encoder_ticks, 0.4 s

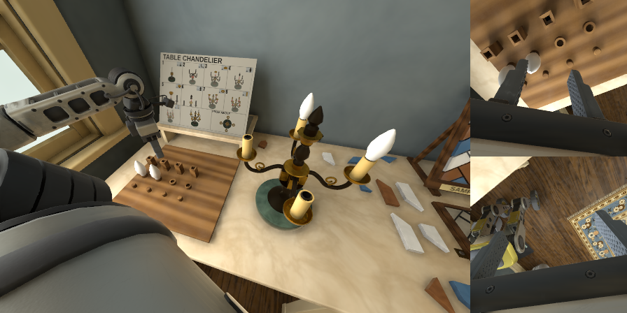R joints 24 116 14 110 129 -115 26, 250 -390 441, 0 0 -100, 0 -100 0, 110. L joints 114 109 -109 116 -95 96 -13, 269 489 171, 0 0 -100, -36 -93 0, 51. Torso joints 474. Base. Head 36 44. Camera 106 49 511, 58 43 -69, 59 -80 0
2321,3363,2204,3295,3515,740,2347,110,3346,3285,802,3366,966,3141,1904,51,474,0,0,2048,2463,2545

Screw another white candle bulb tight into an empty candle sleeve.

2320,3363,2204,3294,3515,740,2346,110,3316,3355,758,3320,916,3071,1920,51,473,0,0,2048,2462,2545
